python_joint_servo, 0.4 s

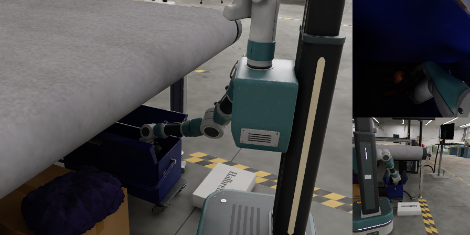R joints 22 24 -3 47 47 -59 -64, 517 -343 130, -17 -14 -98, 76 61 -22, 27, tips 13 27 124, 21 69 125, 4 69 125, -13 67 122, -28 67 109. Torso joints 243. Camera 68 1055 1170, 18 -87 -45, -98 -21 1
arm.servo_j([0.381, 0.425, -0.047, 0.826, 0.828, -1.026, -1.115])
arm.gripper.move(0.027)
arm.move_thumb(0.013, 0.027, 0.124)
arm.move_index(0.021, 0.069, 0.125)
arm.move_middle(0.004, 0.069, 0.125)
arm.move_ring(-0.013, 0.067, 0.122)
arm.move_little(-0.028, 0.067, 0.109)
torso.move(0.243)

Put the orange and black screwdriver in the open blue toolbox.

arm.servo_j([0.402, 0.413, -0.049, 0.763, 0.834, -0.993, -1.151])
arm.gripper.move(0.012)
arm.move_thumb(0.018, 0.067, 0.105)
arm.move_index(0.020, 0.045, 0.116)
arm.move_middle(0.004, 0.057, 0.121)
arm.move_ring(-0.013, 0.060, 0.119)
